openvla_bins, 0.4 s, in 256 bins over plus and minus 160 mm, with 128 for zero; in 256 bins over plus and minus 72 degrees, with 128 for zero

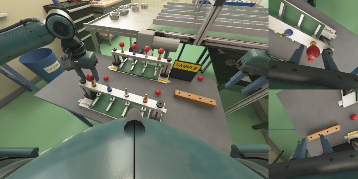R 371 -8 321, 0 62 79, -88 -38 29, 40. L -205 -54 417, 0 62 79, -100 -7 5, 54. Base. Head 0 52. Camera 478, 0 -62 -78

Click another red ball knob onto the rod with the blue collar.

128 128 128 128 128 128 92 128 116 116 128 128 128 134 128 128 128 128 128
